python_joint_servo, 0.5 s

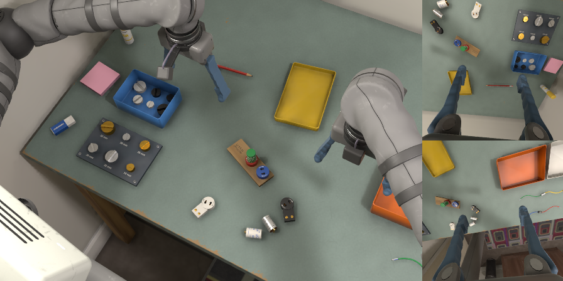R joints 85 51 -76 105 133 -125 97, 515 -261 230, 0 0 -100, 0 -100 0, 124. L joints 86 29 -77 94 131 -126 109, 544 113 230, 0 0 -100, 0 100 0, 124. Camera 45 -366 1238, 34 33 -88, 52 -84 -11
right.servo_j([1.481, 0.885, -1.332, 1.827, 2.320, -2.176, 1.697])
right.gripper.move(0.124)
left.servo_j([1.497, 0.513, -1.350, 1.647, 2.292, -2.193, 1.895])
left.gripper.move(0.124)

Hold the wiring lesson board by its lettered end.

right.servo_j([1.534, 0.762, -1.451, 1.714, 2.395, -2.101, 2.034])
right.gripper.move(0.084)
left.servo_j([1.494, 0.458, -1.415, 1.497, 2.359, -2.128, 2.045])
left.gripper.move(0.057)
